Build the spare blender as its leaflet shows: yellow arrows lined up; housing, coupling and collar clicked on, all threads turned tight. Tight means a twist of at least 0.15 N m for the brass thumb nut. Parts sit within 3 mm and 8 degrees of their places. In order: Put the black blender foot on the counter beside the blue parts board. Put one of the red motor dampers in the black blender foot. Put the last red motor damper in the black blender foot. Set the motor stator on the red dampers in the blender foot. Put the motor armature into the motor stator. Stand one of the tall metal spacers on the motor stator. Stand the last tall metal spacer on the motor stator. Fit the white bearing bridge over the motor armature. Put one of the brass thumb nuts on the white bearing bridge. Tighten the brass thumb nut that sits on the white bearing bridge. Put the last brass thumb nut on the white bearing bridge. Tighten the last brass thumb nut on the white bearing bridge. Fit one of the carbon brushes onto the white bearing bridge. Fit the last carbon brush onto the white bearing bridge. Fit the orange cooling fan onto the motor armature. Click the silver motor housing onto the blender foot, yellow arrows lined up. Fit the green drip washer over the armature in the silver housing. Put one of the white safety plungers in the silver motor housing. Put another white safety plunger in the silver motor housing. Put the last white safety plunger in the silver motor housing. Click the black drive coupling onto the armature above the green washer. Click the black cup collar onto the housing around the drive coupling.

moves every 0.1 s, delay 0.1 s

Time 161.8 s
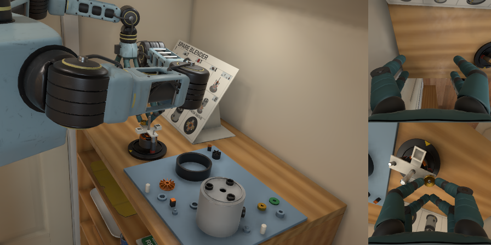C526 R482623498500600500415500553017t519483631i519517631m481507629r481493629e506565425 L458606548500600499552499414091t518553631i519446631m481447631r481553631e387542517

R499499499500496500500t500505499i500493498m500497499r500503499
R496499500501476500500t500502500i500498500m500499500r500501500
R492499501501452500500t500499500i500501500m500501500r500499500
R489499501500434500500t500497500i500503500m500503500r500497500
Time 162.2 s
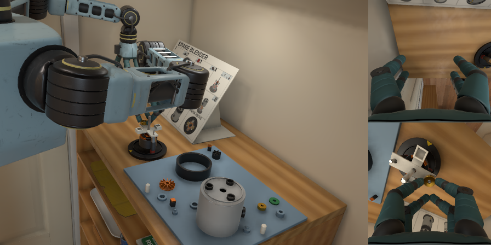C526 R482622498500600500409500542019t519483631i519517631m481507629r481493629e506565425 L458606548500600499551499414091t518553631i519446631m481447631r481553631e387542517

R488499500500426500500
R488499497500423500500
R489500494500422500500i500499500
R490500492500422500500t500502500m500507501r500493501
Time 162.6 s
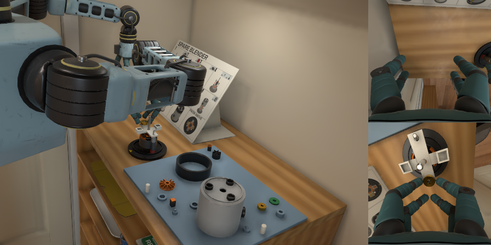C526 R477623498500600500412500452024t519480631i519520631m481509629r481490629e505563426 L457606548500600499552499414091t518553631i519446631m481447631r481553631e387542517

R491499489500422500500t500501500i500499500m500508502r500492502
R493499488500422500500m500508502
R496499487500425501500r500495501
R498499490500446501500
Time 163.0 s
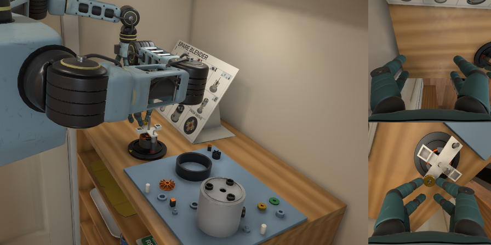C526 R475622495501600500480500402022t519481631i519519631m481517631r481483631e507562425 L457606548500600499551499414091t518553631i519446631m481447631r481553631e387542517

R499499494500470500500
R500500497500488500500
hold
hold
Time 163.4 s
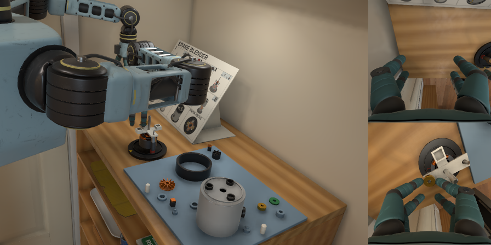C526 R475622494500600500506500400022t519481631i519519631m481518631r481481631e508562424 L457606548500600499552499414091t518553631i519446631m481447631r481553631e387542517

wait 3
R499499499500502500500t500504500i500496500m500497500r500504500
R499499500500507500500t500504499i500494499m500494498r500505499
R500499502500522500500t500507497i500488496m500488495r500511496
R501499505500539500500t500510496i500484494m500485494r500514494
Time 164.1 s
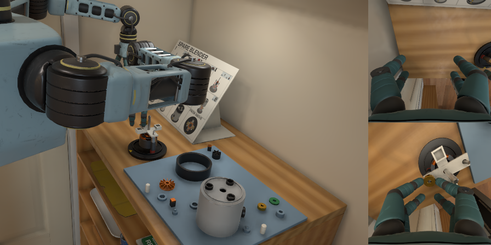C526 R475623494500600500504500400019t519482631i519518631m481516631r481484631e507562425 L457606548500600499552499414091t518553631i519446631m481447631r481553631e387542517

R502499506501551500500
R503499507501557500500t500510497i500484494m500492497r500508497
R505499506500559500500
R506499505500560500500m500495498
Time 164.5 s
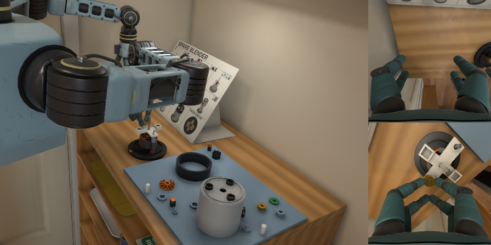C526 R476623497500600500449500414017t519484630i519516631m481506627r481493627e506563426 L457606548500600499552499414091t518553631i519446631m481447631r481553631e387542517

R507499504500560499500
R508499503500557499500
R506499501500542499500
hold
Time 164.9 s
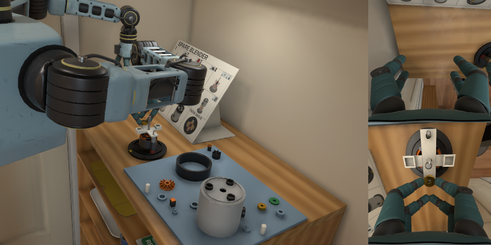C526 R478623498500600500410500456017t519483630i519516631m481506627r481493627e505563426 L458606548500600499552499414091t518553631i519446631m481447631r481553631e387542517

hold
hold
hold
hold
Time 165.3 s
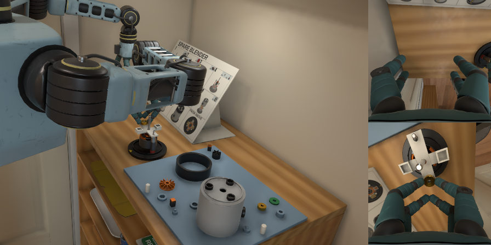C526 R479623499500600500403500475017t519483630i519516631m481506627r481493627e505563427 L458606548500600499552499414091t518553631i519446631m481447631r481553631e387542517

R500498498500499500500t500505498i500492497m500497499r500502499
R499498498500495500500t500501500i500501500m500499500r500499500
R497498497500480500500t500498500i500502500m500502500r500498500
R494498496500463501500t500497500i500503500m500503500r500497500
R492498495500450501500m500503500
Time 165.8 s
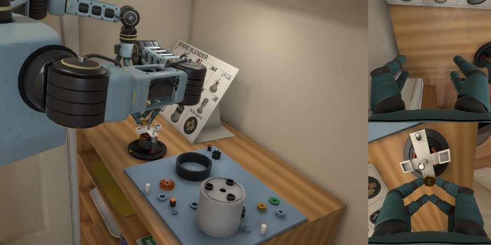C526 R478622498500600500407500464021t519481631i519519631m481507627r481491627e505563427 L457606548500600499552499414091t518553631i519446631m481447631r481553631e387542517

R492498493500443501500
R493499491501440500500m500506501r500496501
R495499490501439500500m500508502r500493502
R496499489500438500500m500509503r500492503
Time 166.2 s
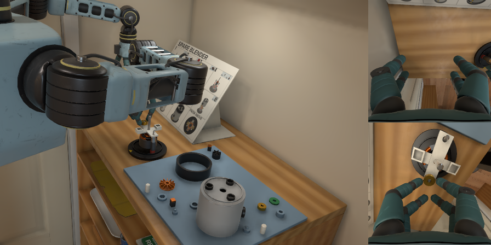C526 R476622497500600500446500416024t519480631i519520631m481511628r481489628e506563426 L457606548500600499552499414091t518553631i519446631m481447631r481553631e387542517

R497498489500441500500r500493502
R499498492500458500500m500505502r500495502
R499499495500476500500i500501500
hold
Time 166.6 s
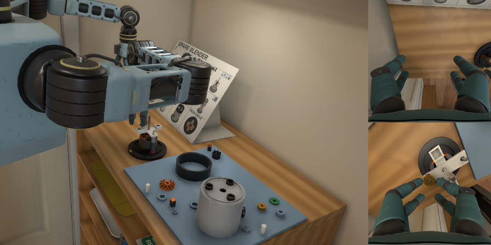C526 R475622494500600500504500400024t519480631i519520631m481519631r481481631e508562424 L457606548500600499552499414091t518553631i519446631m481447631r481553631e387542517

hold
Rm500501500
hold
Rt500504500i500495500m500495500r500505500
Rm500495500
hold
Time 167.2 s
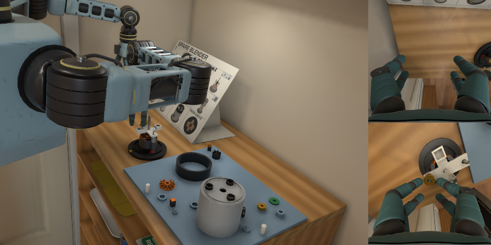C526 R475622494500600500507500400023t519480631i519520631m481520631r481481631e508562424 L457606548500600499552499414091t518553631i519446631m481447631r481553631e387542517

Rt500499500i500501500m500495500r500505500
Rm500495500r500505500
hold
Rm500495500r500505500
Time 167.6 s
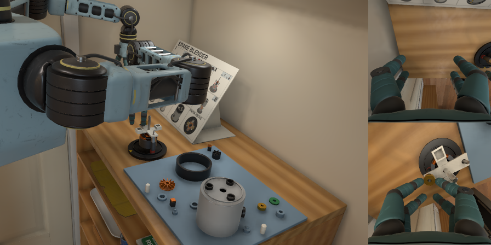C526 R475622494500600500507500400021t519481631i519519631m481513631r481487631e508562424 L457606548500600499552499414091t518553631i519446631m481447631r481553631e387542517

Rm500495500r500505500
hold
Rm500495500r500505500
Rt500504499i500492498m500493497r500507497
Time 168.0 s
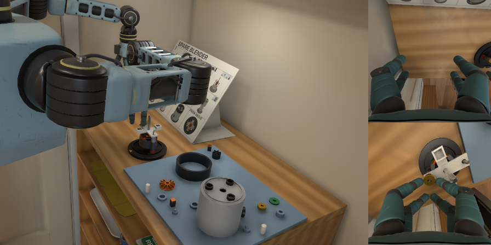C526 R475622494500600500507500400022t519481631i519519631m481508631r481492631e508562424 L457606548500600499552499414091t518553631i519446631m481447631r481553631e387542517

Rt500516494i500476489m500478487r500522487
Rt500504500i500498500m500497500r500503500
Rt500503499i500494498m500493497r500507497
Ri500496499
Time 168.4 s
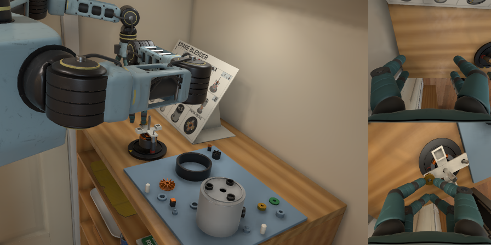C526 R475621494500600500507500400014t519484630i519515630m481506631r481494631e508562424 L457606548500600500552499414091t518553631i519446631m481447631r481553631e387542517

Rt500504499i500494498m500491496r500509496
hold
hold
hold
hold
hold
R501501498
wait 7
R501502498500499501500t500502499i500497499m500495498r500505498
R501502498500497501500t500501500i500501500m500501500r500501500
Rt500498500i500502500m500502500r500498500
Rt500496500i500504500m500504500r500496500
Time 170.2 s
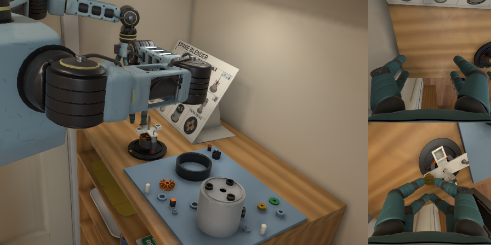C526 R475622494500600500508500400015t519484630i519516630m481507631r481494631e508562424 L457606548500600499552499414091t518553631i519446631m481447631r481553631e387542517

Rt500493500i500507500m500511499r500488499
Rt500492501i500508501m500512500r500487500
Rt500496501
Rt500502500i500500501
